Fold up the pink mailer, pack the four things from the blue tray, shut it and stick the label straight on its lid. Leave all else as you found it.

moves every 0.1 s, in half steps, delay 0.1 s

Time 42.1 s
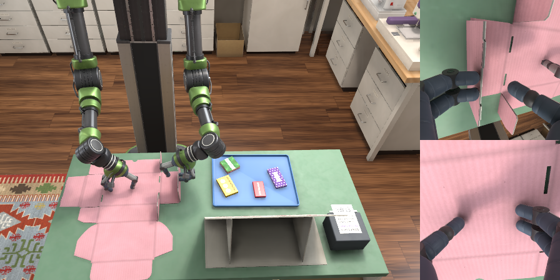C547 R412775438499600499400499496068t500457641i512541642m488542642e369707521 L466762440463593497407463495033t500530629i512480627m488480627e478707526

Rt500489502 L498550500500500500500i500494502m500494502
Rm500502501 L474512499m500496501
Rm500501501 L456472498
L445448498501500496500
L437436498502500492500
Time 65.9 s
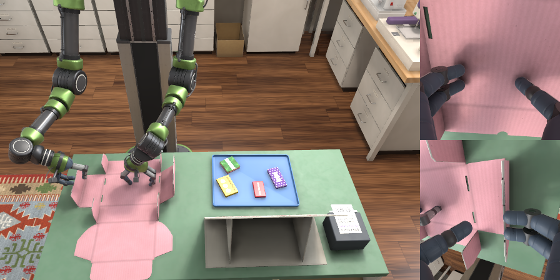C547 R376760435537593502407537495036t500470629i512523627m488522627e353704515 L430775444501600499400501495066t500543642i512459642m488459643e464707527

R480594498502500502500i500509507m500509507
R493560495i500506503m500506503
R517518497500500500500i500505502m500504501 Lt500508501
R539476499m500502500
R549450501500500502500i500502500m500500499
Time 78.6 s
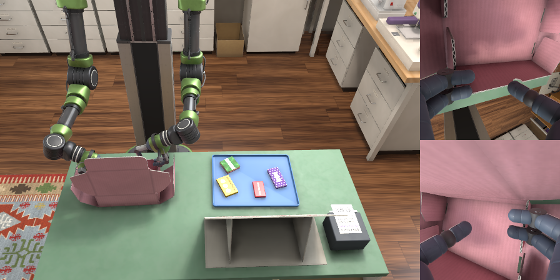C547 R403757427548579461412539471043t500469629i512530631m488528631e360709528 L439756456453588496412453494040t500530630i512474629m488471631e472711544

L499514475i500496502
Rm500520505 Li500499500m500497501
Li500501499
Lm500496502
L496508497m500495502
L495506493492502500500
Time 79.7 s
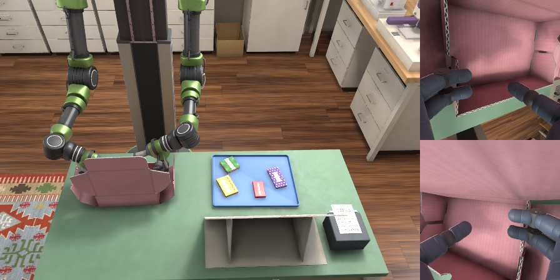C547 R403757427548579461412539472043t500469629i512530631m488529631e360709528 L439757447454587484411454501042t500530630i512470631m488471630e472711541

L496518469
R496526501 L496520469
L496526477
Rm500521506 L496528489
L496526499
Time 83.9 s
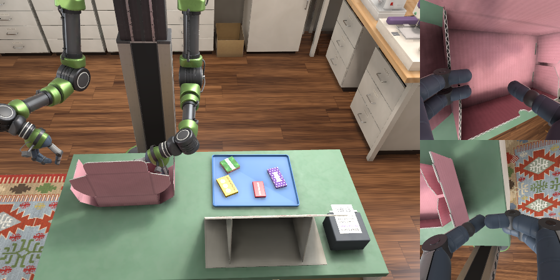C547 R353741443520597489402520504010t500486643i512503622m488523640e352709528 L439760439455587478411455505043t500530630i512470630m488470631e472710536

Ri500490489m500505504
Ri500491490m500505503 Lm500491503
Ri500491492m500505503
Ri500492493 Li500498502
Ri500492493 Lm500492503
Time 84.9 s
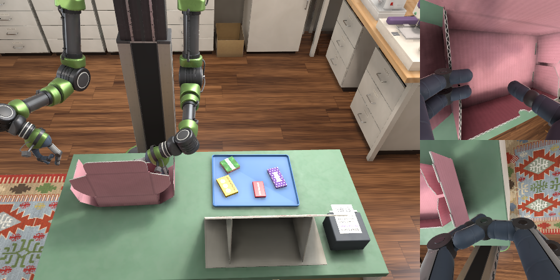C547 R353741443520597489402520504001t500488645i512478598m488533647e352709528 L439760439455587478411455505042t500530630i512471631m488470631e472710536

hold
R502546498506494491500 Lm500493503
R509586498509488483500
R527612499513482474500
R545604498514480468500 Li500497501
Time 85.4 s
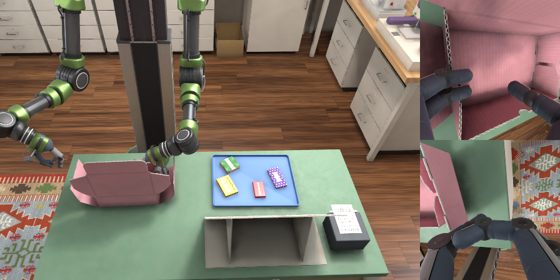C547 R355749444526596493403526501001t500488645i512478597m488533647e351708526 L439760439455587478411455505042t500530630i512471631m488470631e472710536

R567572501511484465500
R581540501509490465500
R589504503504496466500
R591482503502498470500 Li500496502
R587472504501500474500t500499500 L497518507
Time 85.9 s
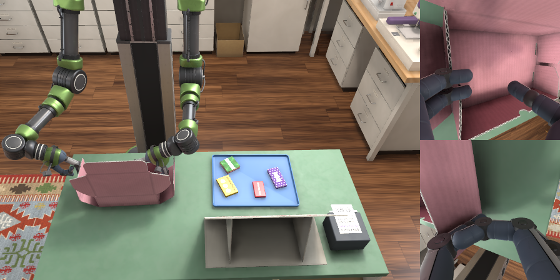C547 R371759444549587503413549495001t500488645i512478597m488533647e350706521 L439760439455587478411455505042t500530630i512471631m488470631e472710536

R583474504502500480500 L495516507
R579484503502500492500t500498501 Li500496501
R573496504501500506500t500497501
R559508501497500526500t500496502
R545518500496500540500 Lm500494503
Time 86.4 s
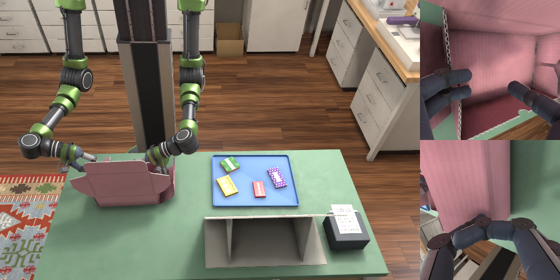C547 R389754446555584504417555495001t500488645i512478597m488533647e355708525 L439760439455587478411455505043t500530630i512470631m488470631e472710536

R533522500496500550500
R522526500498500555500
R514526501497500557500t500500499
R508528500497500557500t500503499
R504530499497500557500t500504498 Li500498501m500494503
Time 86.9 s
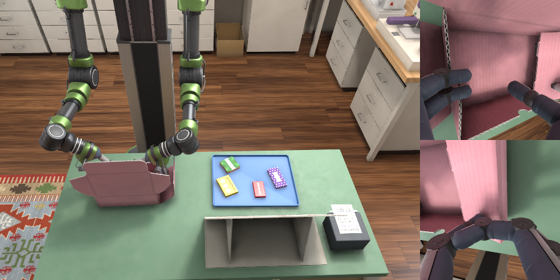C547 R395758446525597502403525494003t500486646i512478597m488533647e361710530 L439760439455587478411455505043t500530630i512470631m488470631e472710536

R498532500498500555500t500505499 Lm500494503
R496524499497500538500
R494516499498500520500t500499501
Rt500495503
Rt500491504
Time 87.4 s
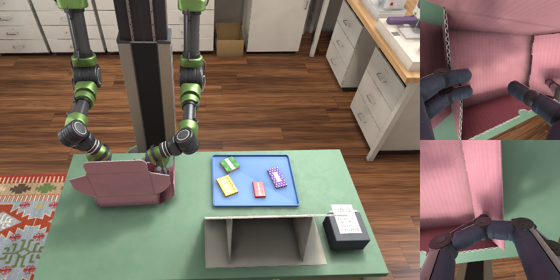C547 R395762446492600499401492494000t500491644i512478597m488533647e364710531 L439760439455587478411455505042t500530630i512470631m488471631e472710536

Rt500490504 Li500499500m500493502
Rt500492502
Rt500499499m500498500
Rt500503498m500488501 Lm500492503
Rt500503498m500480495
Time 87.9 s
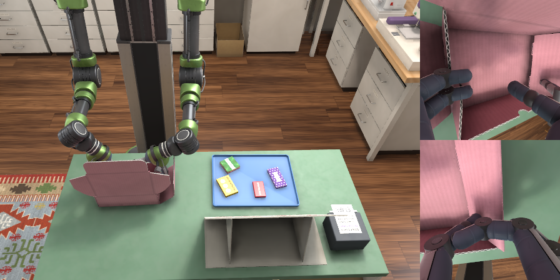C547 R395762446491600499401491494008t500481648i512478597m488533647e364710531 L439760439455587478411455505042t500530630i512471630m488472631e472710536

Rt500514496m500480495
Rt500527487m500481493
R496504499t500527486m500481493 Lm500491503
Rt500525484m500481492 Li500499502
Rt500525484
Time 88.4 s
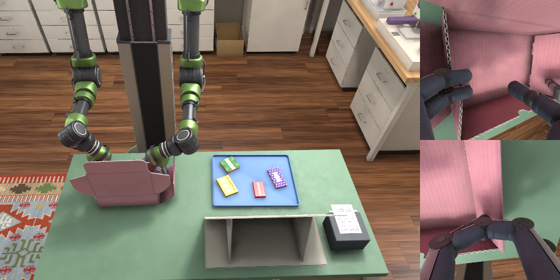C547 R395762446492600499401492494000t500493643i512478597m488520645e364710531 L439760439455587478411455505042t500530630i512471630m488472631e472710536

Rt500524483
Rt500523482 Li500498501
Rt500523482m500478492
hold
hold
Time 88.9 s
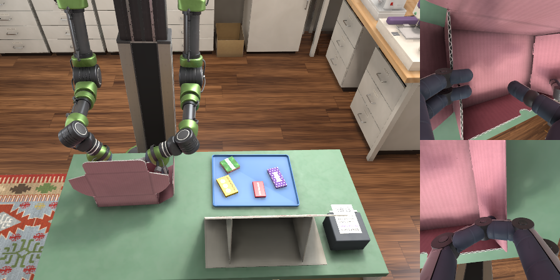C547 R395762446492600499401492493000t500502637i512478597m488525646e364710531 L439760439455587478411455505042t500530630i512471631m488470631e472710536

R492512498 L495516505
R492518498 L495514505i500497500
R492526498
R492530498 Li500497500
R492534500t500513496 Lm500493502
R492538500t500513497
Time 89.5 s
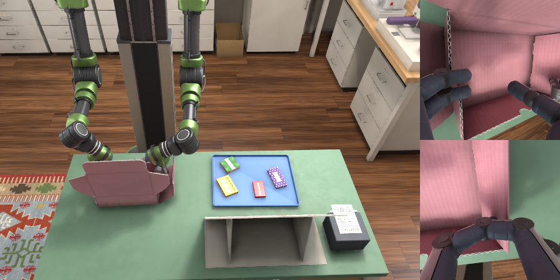C547 R396763446491600499401491493000t500504635i512478597m488527645e364710530 L439760439455586478411455505043t500530630i512470631m488470631e472710536

R490544500t500511499 Li500499500m500494502
R490548500t500512498
Rt500514496 Li500500501m500495502
Rt500515494 Li500501500
R489534502t500507494
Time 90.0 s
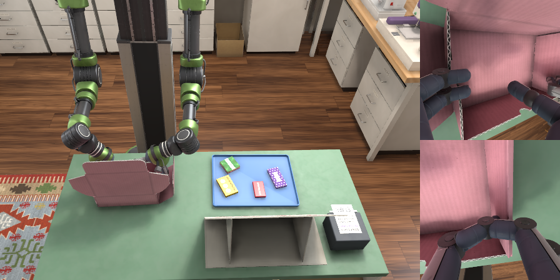C547 R396765446490599499401490493000t500507637i512481598m488528645e365710530 L439760439455586478411455505044t500530630i512469631m488469631e472710536

Rt500505493i500495498 Lm500495503
Rt500505494i500494498 Lm500496503
Ri500493498
hold
Ri500496499
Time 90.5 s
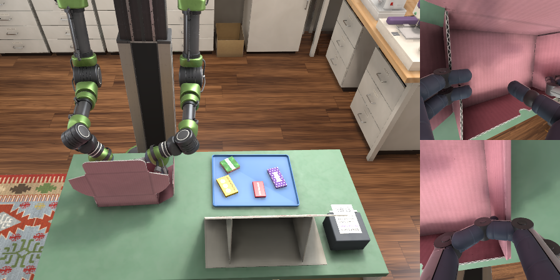C547 R395766446489599498401489494000t500504636i512477597m488525645e365710530 L439760439455586478411455505042t500530630i512470630m488471631e472710536

Ri500498499 Li500500501
R495524503
R497512504
R498502502
R498498502i500503500
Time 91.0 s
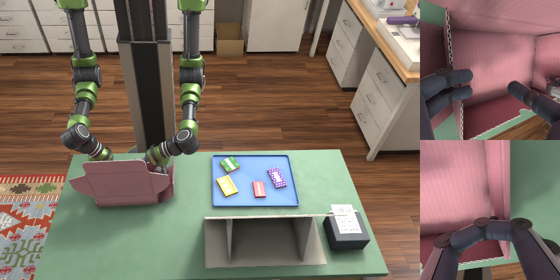C547 R395765446490599499401490494000t500504636i512477597m488525645e365710531 L439760439455586478411455505041t500530630i512472631m488471631e472710536

Lm500493502
R500506502i500501500 Li500498501
R500514502
R498522500t500508494 Li500497501
R498528500t500507494i500499500
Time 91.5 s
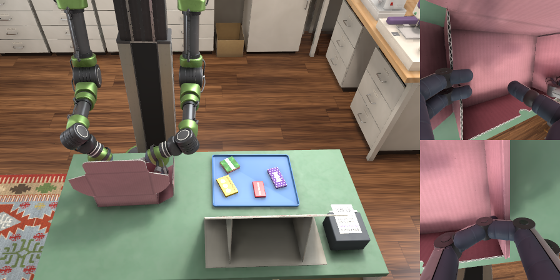C547 R395765446491600499401491494000t500504637i512479597m488525646e365710531 L439760439455586478411455505042t500530630i512472631m488471631e472710536

R498536502
R498540502 Li500498500
Ri500499502
Ri500499504
Ri500500506
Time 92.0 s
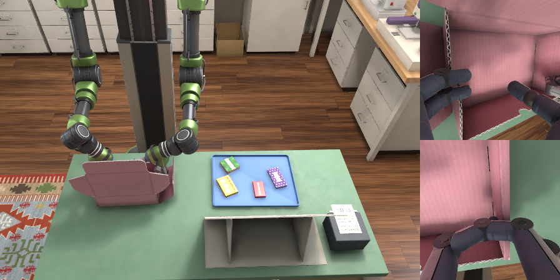C547 R395766446490599498401490494000t500504635i512478595m488524645e365710531 L439760439455586478411455505043t500530630i512470631m488470631e472710536

Ri500501507 Lm500495502
Ri500502508
hold
Li500499501
R498528502
R496516501
R494506501 Lm500496503
R492496500
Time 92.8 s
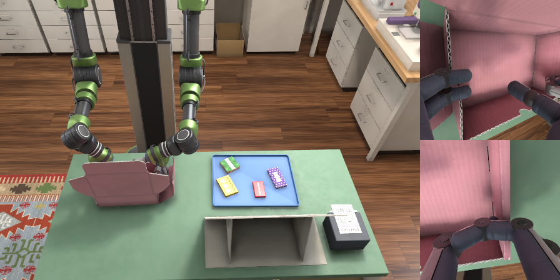C547 R395766446489599498401489494000t500504635i512477597m488524645e365710531 L439760439455586478411455505043t500530630i512470631m488470631e472710536

R494494501i500502501
Ri500503501 Li500498501m500495502
R496504501i500504501m500479493
R496514499t500509494
R496522499i500503503
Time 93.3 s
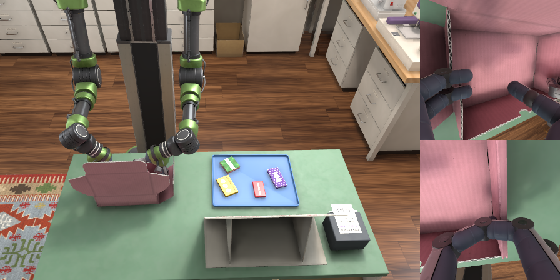C547 R395765446491600499401491493000t500503636i512479596m488523645e364710531 L439760439455587478411455504042t500530630i512471630m488471631e472710536

R496526499i500502505
R496534499 Li500498501
R494542501i500498503 Lm500495502
R494544501i500497504
hold
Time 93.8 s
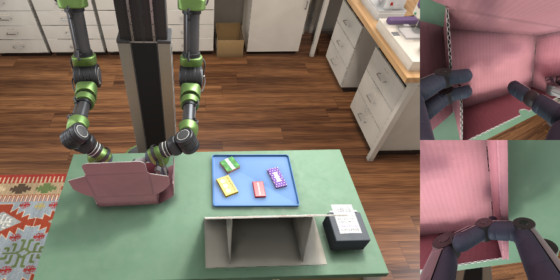C547 R395766446490600498401490494000t500503636i512479595m488523645e364710531 L439760439455586478411455505042t500530630i512471631m488471631e472710536

Ri500498506
Ri500500507
Ri500502509
Li500498500m500494501
hold
hold
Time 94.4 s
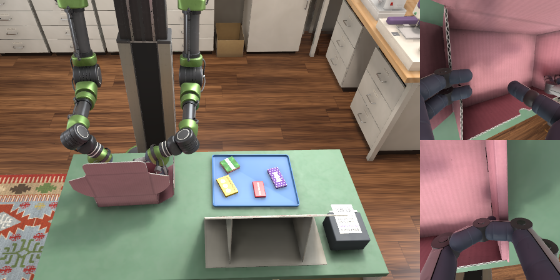C547 R395766446490599497401490494000t500502636i512476596m488522645e364710531 L439760440455586478411455505042t500530630i512471630m488471631e472710536

hold
R501530504 L496500501m500495502
R507524505 L494486501i500498501
R507524505 L494462501m500496502
R505524505i500501501 L501444504502500500500i500501500m500500501
Ri500502501 L531440518505498495500m500504499
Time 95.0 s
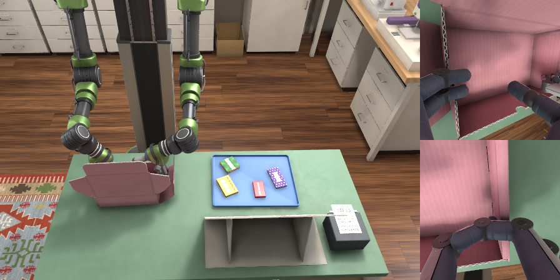C547 R395766445490599498401490494000t500503636i512477597m488523645e365710531 L438757440454586479411454505046t500530630i512469631m488466632e472710536

L565448535512498488500
Ri500503504 L592460542516498483500m500504499
Ri500502506 L600468542518498481500m500502499
Ri500502507 L608480531518498481500
Ri500501508 L612490523518498481500
